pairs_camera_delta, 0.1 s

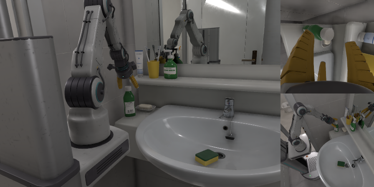R -63 -56 1229, 18 57 80, 9 -82 56, 81. Camera 1308, -6 -96 -27

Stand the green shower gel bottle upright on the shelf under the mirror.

position x=-16 y=-4 z=+11 rotation rx=+0.9 ry=-0.8 rz=+0.4 grip=-1
